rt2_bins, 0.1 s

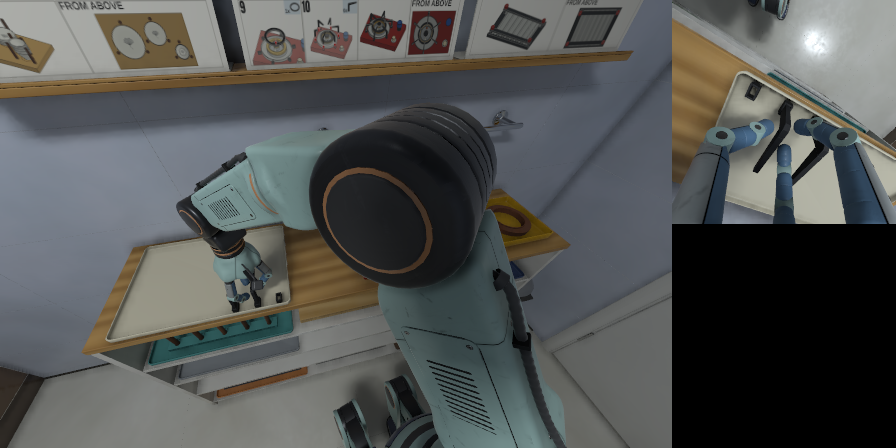R 409 261 73, -1 0 -100, 15 99 -1, 28, tips 0 -22 146, 19 11 147, -19 11 146. Base. Head -23 45. Camera 58 179 584, 65 -27 -71, -39 -92 0

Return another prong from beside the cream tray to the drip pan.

0 128 128 128 128 128 128 223 128 129 128 127 128 128 128 128 128 128 128 128 128 128
